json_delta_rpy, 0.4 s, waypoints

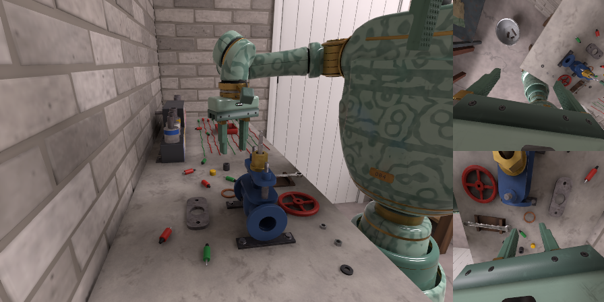R 494 -180 142, 0 0 -100, 100 0 0, 43. L 513 231 356, 0 0 -100, 0 -100 0, 110. Base. Camera 771 288 334, -45 -82 -35, -88 48 0

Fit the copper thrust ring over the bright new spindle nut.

{"right": {"position": {"x": 0.1, "y": -20.6, "z": -96.3}, "rotation": {"roll": -0.2, "pitch": -0.1, "yaw": 9.1}}, "left": {"position": {"x": 0.1, "y": 0.2, "z": 0.0}}}
